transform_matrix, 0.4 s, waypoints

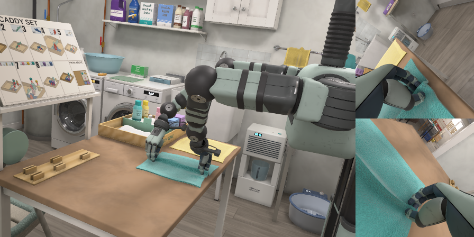R 577 -147 14, 1 0 -100, 20 98 0, 6, tips 14 34 102, 19 55 105, 5 51 104, -8 34 50. L 373 -122 14, 0 0 -100, 20 98 0, 12, tips 13 -31 103, 17 -53 104, 3 -58 105, -11 -53 102. Base. Camera 242 942 480, 23 -94 -25, -96 -26 12
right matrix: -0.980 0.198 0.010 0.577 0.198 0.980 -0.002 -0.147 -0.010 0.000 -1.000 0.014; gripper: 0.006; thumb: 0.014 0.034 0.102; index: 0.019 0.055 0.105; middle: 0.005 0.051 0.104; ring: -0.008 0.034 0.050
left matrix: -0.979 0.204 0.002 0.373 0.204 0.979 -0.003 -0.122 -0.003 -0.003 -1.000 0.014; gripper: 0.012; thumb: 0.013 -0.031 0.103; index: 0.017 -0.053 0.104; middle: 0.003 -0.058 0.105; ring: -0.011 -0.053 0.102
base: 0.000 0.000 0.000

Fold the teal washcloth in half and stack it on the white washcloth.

right matrix: -0.980 0.198 0.004 0.576 0.198 0.980 -0.007 -0.150 -0.006 -0.006 -1.000 0.009; gripper: 0.012; thumb: 0.013 0.028 0.104; index: 0.019 0.053 0.105; middle: 0.005 0.052 0.105; ring: -0.008 0.034 0.056
left matrix: -0.979 0.205 -0.001 0.373 0.205 0.979 0.005 -0.120 0.002 0.005 -1.000 0.009; gripper: 0.000; thumb: 0.017 -0.058 0.088; index: 0.017 -0.035 0.097; middle: 0.004 -0.047 0.101; ring: -0.011 -0.051 0.102
